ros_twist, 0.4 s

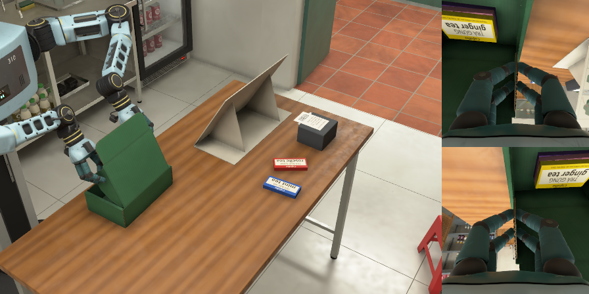R 487 -81 945, 56 -9 -82, 18 98 2, 0, tips 19 -7 130, 19 5 130, -19 6 130, -19 -6 130. L 518 143 944, 56 -6 -82, 8 100 -2, 0, tips 19 8 130, 19 -4 131, -19 -6 130, -19 6 130. Base. Camera 1302 -1032 1984, -32 73 -61, 92 39 0

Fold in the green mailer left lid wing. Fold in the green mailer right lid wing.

right_twist: {linear: {x: -0.013, y: -0.002, z: -0.012}, angular: {x: -0.06, y: -0.13, z: 0.08}}
right_gripper: {position: 0.000}
right_thumb: {thumb_x: 0.000, thumb_y: 0.000, thumb_z: 0.000}
right_index: {index_x: 0.000, index_y: 0.000, index_z: 0.000}
right_middle: {middle_x: 0.000, middle_y: 0.000, middle_z: 0.000}
right_ring: {ring_x: 0.000, ring_y: 0.000, ring_z: 0.000}
left_twist: {linear: {x: -0.012, y: 0.006, z: -0.011}, angular: {x: 0.01, y: -0.14, z: -0.07}}
left_gripper: {position: 0.000}
left_thumb: {thumb_x: 0.000, thumb_y: 0.000, thumb_z: 0.000}
left_index: {index_x: 0.000, index_y: 0.000, index_z: 0.000}
left_middle: {middle_x: 0.000, middle_y: 0.000, middle_z: 0.000}
left_ring: {ring_x: 0.000, ring_y: 0.000, ring_z: 0.000}
cmd_vel: {linear: {x: 0.000, y: 0.000}, angular: {z: 0.000}}
